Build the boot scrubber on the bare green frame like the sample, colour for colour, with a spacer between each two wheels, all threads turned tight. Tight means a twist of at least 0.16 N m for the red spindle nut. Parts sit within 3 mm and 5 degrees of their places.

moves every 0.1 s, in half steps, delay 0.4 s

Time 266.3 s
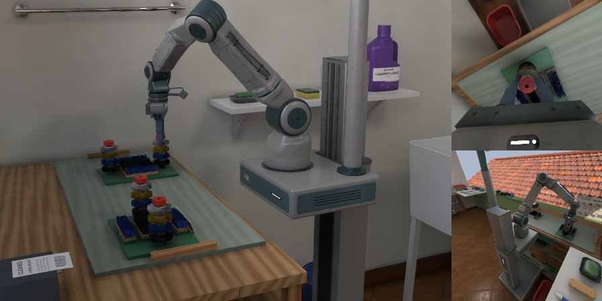C515 R441619717500600500506500400041e484517653

R500500500501388498500
R500500500501388498500
R499500502501388498500
R499500502500388500500
R500500500498388499500
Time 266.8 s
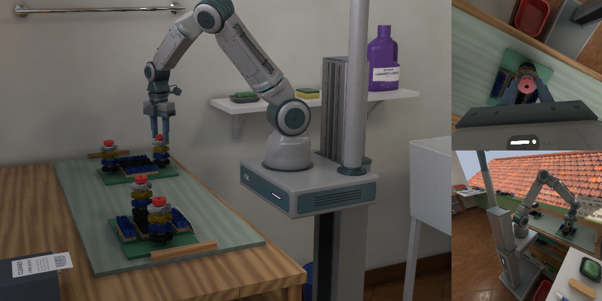C515 R441619717500600500584500446041e490511662

R501500498499388498500
R500500500501388498500
R500500500500388500500
R502500501500390500500
R500500500500388500500
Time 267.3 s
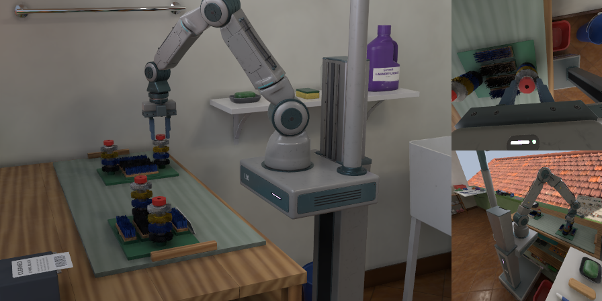C515 R441619717500600500592500540041e495508670

R500500500501388498500
R500500500501388498500
R500500500501388498500
R500500500500388500500e508498517
R500500500500388500500
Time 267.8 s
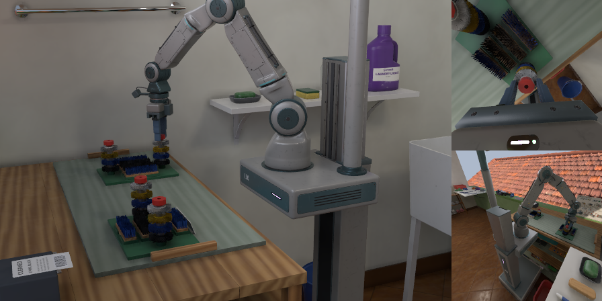C515 R441619717500600500519500598041e498506677

R500500500500388500500
R500500500501388498500
R500498500501388498500
R498500499500388500500
R500500500500396500500
